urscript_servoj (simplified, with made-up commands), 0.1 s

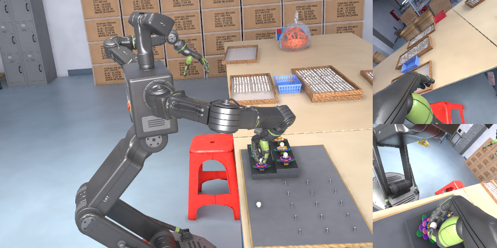R joints 97 66 -112 99 -51 71 90, 379 -277 73, -1 -1 -100, -36 93 0, 9, tips 15 35 124, 21 59 125, 4 60 125, -13 54 122, -28 56 109. L joints 60 121 -49 124 104 -57 11, 314 456 254, 0 0 -100, -100 0 0, 96, tips 15 12 123, 21 -106 124, 4 -106 125, -13 -107 122, -28 -104 102. Torso joints 347. Base. Camera -153 -1725 815, 17 92 -35, 97 -21 -9
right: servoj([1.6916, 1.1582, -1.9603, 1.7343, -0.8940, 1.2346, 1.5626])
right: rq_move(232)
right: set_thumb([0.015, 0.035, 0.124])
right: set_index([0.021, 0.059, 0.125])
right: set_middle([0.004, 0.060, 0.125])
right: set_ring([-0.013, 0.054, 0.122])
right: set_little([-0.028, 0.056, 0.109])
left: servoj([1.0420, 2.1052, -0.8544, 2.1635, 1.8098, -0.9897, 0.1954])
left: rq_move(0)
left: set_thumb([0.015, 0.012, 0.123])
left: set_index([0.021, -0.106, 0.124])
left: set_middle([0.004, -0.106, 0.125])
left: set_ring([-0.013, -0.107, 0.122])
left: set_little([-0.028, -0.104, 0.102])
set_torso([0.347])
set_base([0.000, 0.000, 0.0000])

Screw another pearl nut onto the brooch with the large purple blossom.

right: servoj([1.7150, 1.3034, -1.9799, 1.8915, -1.0092, 0.9792, 1.9563])
right: rq_move(255)
right: set_thumb([0.016, 0.041, 0.122])
right: set_index([0.021, 0.055, 0.124])
right: set_middle([0.004, 0.058, 0.124])
left: servoj([1.0414, 2.1049, -0.8540, 2.1636, 1.8090, -0.9898, 0.1960])
